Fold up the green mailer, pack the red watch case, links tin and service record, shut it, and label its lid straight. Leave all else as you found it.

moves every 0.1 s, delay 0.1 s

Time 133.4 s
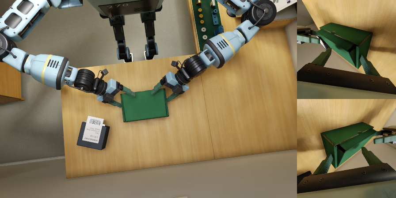C583 R476717277571563471569442543091e368655317 L513717281438564454578557475090e607670353

hold
hold
R505495499504499499500e506492497 L495495497504501502500
R505491496508499499500e509485496 L496491495508502503500
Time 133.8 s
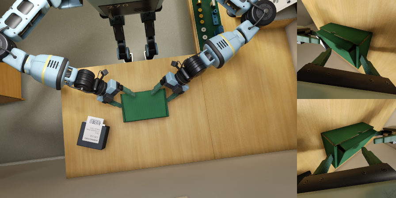C583 R476717276571564472569442542091e368654316 L513717281439565455578558477090e607669353

R505489493509499499500e509487496 L496489493509502503500
R505491493509499500500 L495491493509501503500
R505492494509499500500 L496491493509501503500
R506492495509499499500 L496492494508501503500
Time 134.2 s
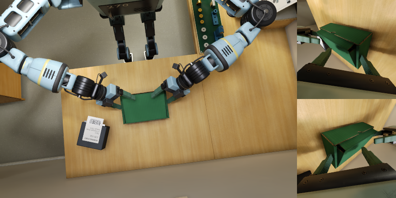C583 R476713272570569482571437533091e371651315 L514713277437570465577562486090e604667349

R505494498506499498500 L495494497505501503500
R505496500 L495496499
R505498502501499498500
hold
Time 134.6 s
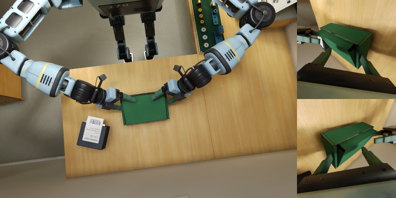C583 R476712272570570485571436531091e372652315 L514712276437570467576563488090e604666348

hold
R506497499503499499500 L494497498503501502500
R507495497506499499500 L494495495506501503500
R507493494509499499500e510504494 L494493493509501503500
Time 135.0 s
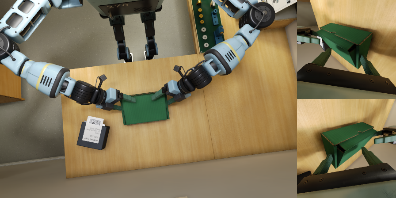C583 R477711271569571487572436528091e373652314 L514711275437571470576564490091e602666347

R507492492511499499500e512504493 L494492491511501504500
R507491490512499499500 L495491489512501504500
R508492490513499499500 L495492489512501504500
R508492490513500499500 L495491489512501505500
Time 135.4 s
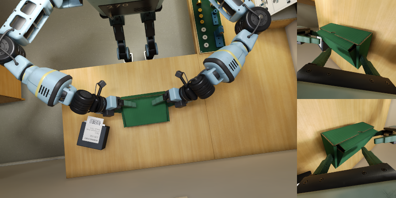C583 R477709266567574500573434517091e378654311 L514709270435574483575566502091e597665341

R508492490514500499500 L495493488513501505500
R508493490514499499500 L495494488513501504500
R508493489513499498500 L495494488513501504500
R508494489513500498500 L495494488513501505500
